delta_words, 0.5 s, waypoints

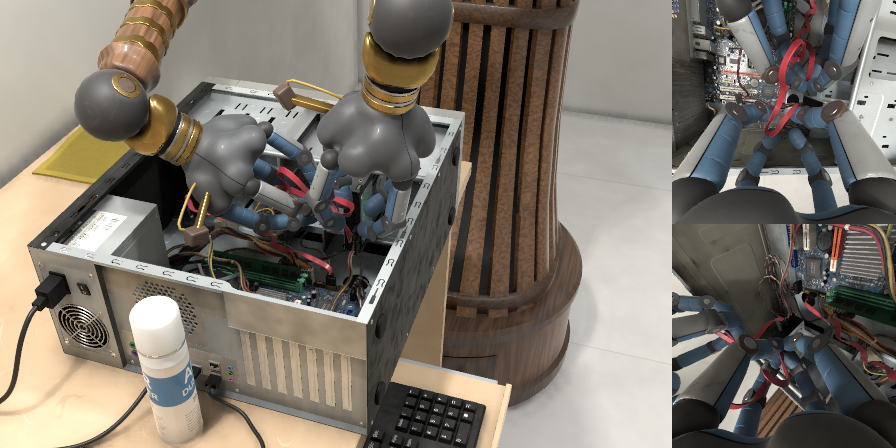R -50 593 830, 77 62 14, -31 18 93, 3, tips 0 -11 178, 11 -2 178, -2 12 179, -12 2 178. L 8 565 775, -20 96 19, -51 -26 82, 30, tips 0 25 178, 26 -2 178, 0 -24 178, -24 0 178. Camera 719, -2 60 80, 100 3 0

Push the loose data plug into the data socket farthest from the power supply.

R right 0 close 3t500523484i467502474m502465474r534499474 L up 18 near 9 tipaway 0 open 22t500511501i510503501m500489501r488500501
